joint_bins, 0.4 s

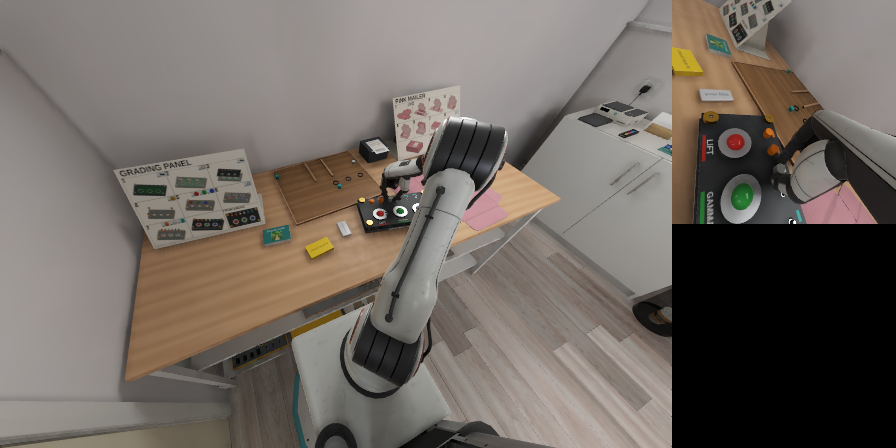R joints 49 36 89 25 70 -127, 548 -360 62, 0 1 -100, 83 56 0, 6, tips 21 47 177, 23 85 179, 9 63 92, -14 59 82, -31 59 74. Torso joints 471. Base. Camera 11 124 732, 58 -25 -78, -40 -92 0

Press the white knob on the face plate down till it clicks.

128 128 128 128 128 128 42 128 119 128 127 137 128 128 126 133 129 126 132 128 126 131 128 128 128 128
